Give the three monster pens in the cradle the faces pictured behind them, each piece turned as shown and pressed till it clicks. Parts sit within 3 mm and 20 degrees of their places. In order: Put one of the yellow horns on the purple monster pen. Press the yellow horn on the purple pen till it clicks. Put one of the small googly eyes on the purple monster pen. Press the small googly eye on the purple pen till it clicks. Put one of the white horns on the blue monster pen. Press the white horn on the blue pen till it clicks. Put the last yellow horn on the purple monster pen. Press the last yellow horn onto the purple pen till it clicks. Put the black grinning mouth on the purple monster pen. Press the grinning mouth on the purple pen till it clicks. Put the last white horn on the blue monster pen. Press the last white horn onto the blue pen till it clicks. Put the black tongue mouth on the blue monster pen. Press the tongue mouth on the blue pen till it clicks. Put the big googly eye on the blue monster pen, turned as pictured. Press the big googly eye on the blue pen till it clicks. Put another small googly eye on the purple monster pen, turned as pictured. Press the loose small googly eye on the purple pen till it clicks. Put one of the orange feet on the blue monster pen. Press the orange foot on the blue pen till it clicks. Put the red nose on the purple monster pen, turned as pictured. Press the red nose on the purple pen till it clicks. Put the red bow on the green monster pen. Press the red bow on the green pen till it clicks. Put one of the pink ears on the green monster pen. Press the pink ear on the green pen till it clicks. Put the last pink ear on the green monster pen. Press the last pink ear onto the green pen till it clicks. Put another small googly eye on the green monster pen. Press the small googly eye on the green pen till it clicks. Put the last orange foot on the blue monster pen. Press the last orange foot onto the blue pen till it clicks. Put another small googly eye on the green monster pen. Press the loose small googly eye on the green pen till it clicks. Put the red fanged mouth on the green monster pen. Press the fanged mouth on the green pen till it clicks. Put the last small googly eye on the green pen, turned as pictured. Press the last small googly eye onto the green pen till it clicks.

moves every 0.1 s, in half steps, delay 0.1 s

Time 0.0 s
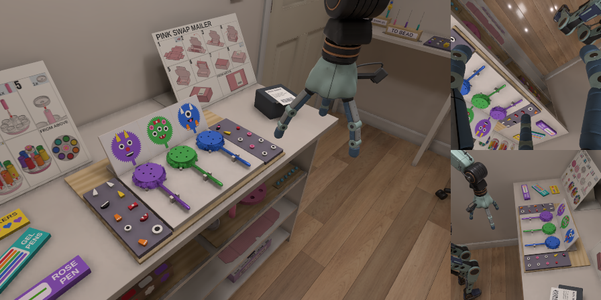C538 R552582378500600501464501407142t500418647i571541647m429541647e567482301

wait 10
B501498498
B505493494
B510487487
B515481481
B518475476
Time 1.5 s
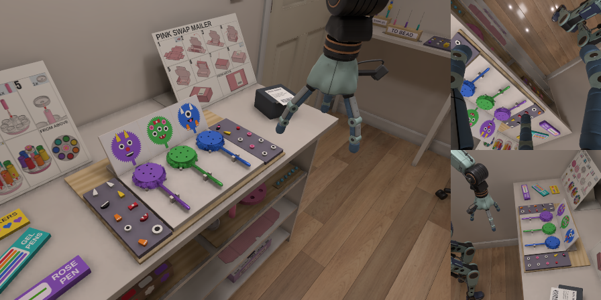C538 R554582383500600501461501408142t500418647i571541647m429541647e567482304

B521470471
B524466468
B525465466
B525464466
B525465466
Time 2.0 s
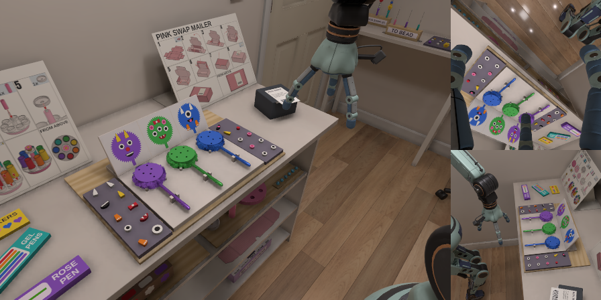C538 R562582406500600501451501413142t500418647i571541647m429541647e566482325

B523467468
B521471472
B518475476
B513482482
B509488488
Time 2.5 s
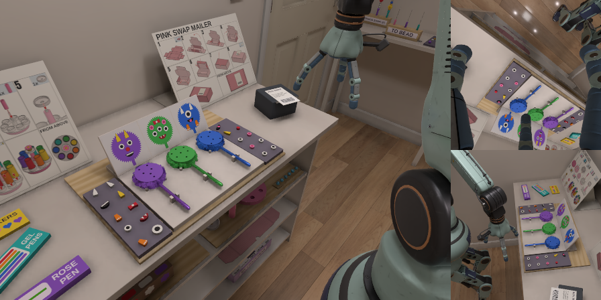C538 R572582427500600501442500419142t500418647i571541647m429541647e567482347

B505494494
hold
hold
hold
hold
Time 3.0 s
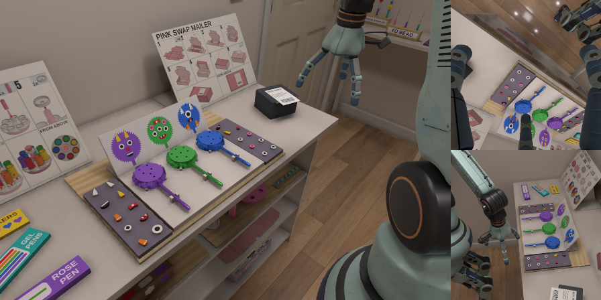C538 R574582429500600501441501420142t500418647i571541647m429541647e568482351

hold
R473500492500508500500t500508500i493496500m507496500
R445500481500518500500t500512500i490494500m510494500
R421500471500528500500t500511500i490495500m510495500
R410500466500532500500t500509499i491495499m509495499
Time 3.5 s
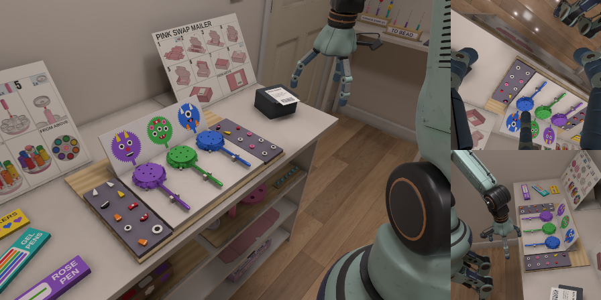C538 R563582426500600501431501427126t500429647i561535647m439535647e565481348

R402500465500534500500t500506500i491495500m509495500
R398500464499534502500t500505500i491494500m509494500
R400500465499534502500t500505500i490494500m510494500
R400500465499536502500t500507500i490494500m510494500
R398500464499536502500t500508500i490494500m510494500
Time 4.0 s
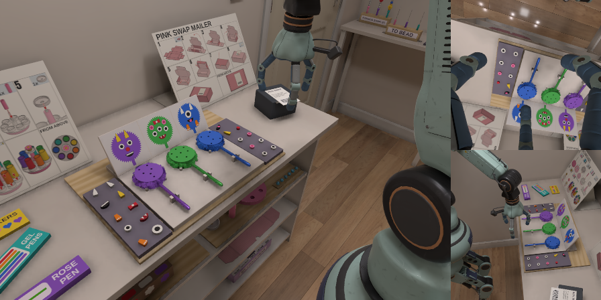C538 R536582416501600501412501453098t500439647i547527647m453527647e560480342

R397500466499536502500t500508500i490494499m510494499
R397500466499536502500t500508500i490494495m510494495
R400500465499534502500t500508500i490494491m510494491
R398500464497534501500t500509500i489494487m511494487
R398500464497536501500t500511495i490494490m510494490
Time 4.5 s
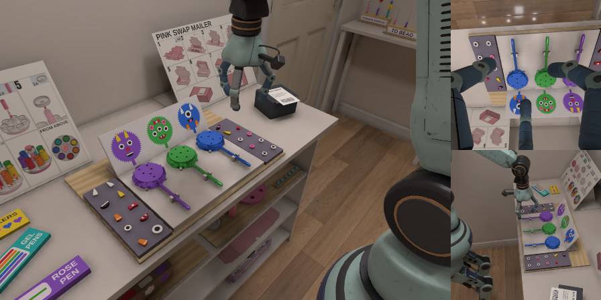C538 R509582406501600501401501484064t500451647i531518638m469518638e554482342

R397500466499536502500t500512491i490495494m510495494
R400500465499534502500t500512488i491495498m509495498
R400502465500536500500t500513491i495497500m505497500
R399502467500536500500t500510494i496497500m504497500
R398500464499534502500t500507497i497498500m503498500
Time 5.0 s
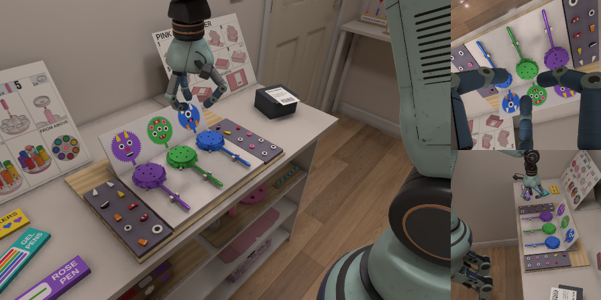C538 R481582397501600500402501517034t500471634i520512633m480511633e542487345

R398500464499534502500t500505499
R400502465499536502500t500504500
R399504467501536503500t500504500
R403518468501534503500t500504499i498499499m502499499
R413540469499534502500t500506497i494497496m506497496
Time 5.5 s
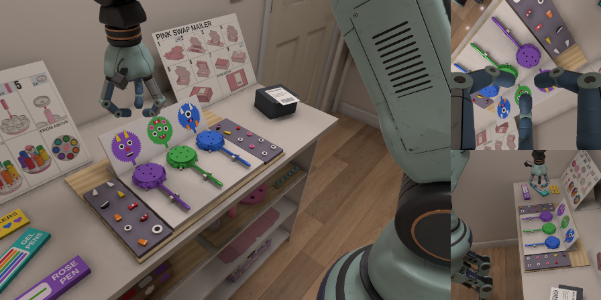C538 R457582388500600501411500545026t500477633i518510632m482510632e530494347

R436566476499534502500t500501499i498499499m502499499
R460584486499534502500t500500501i502501501m498501501
R483582495499526502500
R494566498500516500500
R500536500500508500500
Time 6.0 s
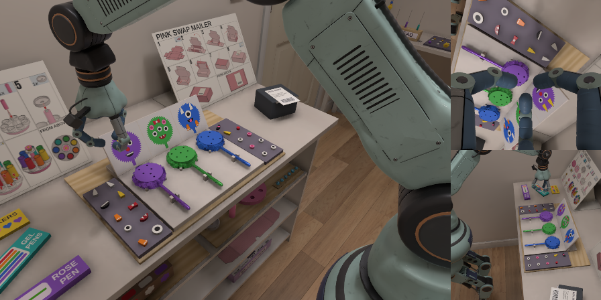C538 R444601384500600500427500568024t500479632i517510632m483510632e517505349

R500514500
hold
hold
R494516506
R488536511
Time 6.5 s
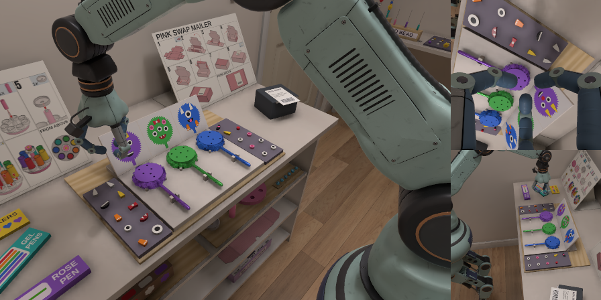C538 R444604384500600500428500570025t500479632i518510632m482510632e515506349

R489562509
R494580505
R497590501
R499588502501500503500
R500578500
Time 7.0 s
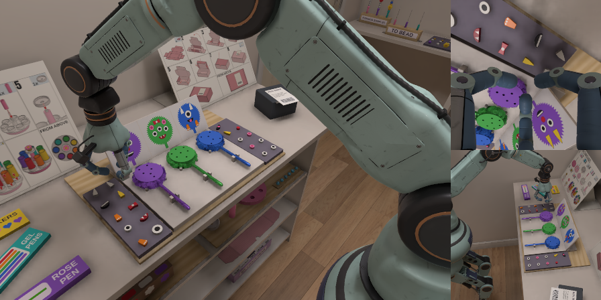C538 R442624386500600500428501570025t500479632i518510632m482510632e509515353

R503566499
R500548500
R500532500
R500516500
hold
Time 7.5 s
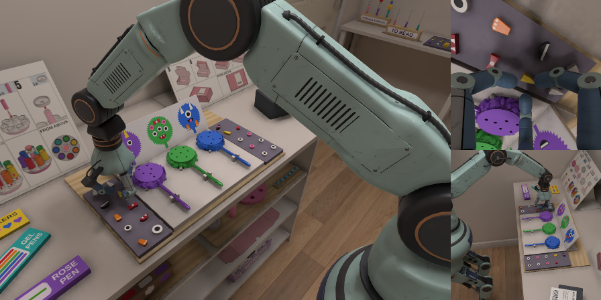C538 R442638386500600500428500570025t500479632i518510632m482510632e504523355

hold
R500512500t500505500i496498500m504498500
R499522502
R499522502t500505500i496498500m504498500
R500514500t500504500i496498500m504498500
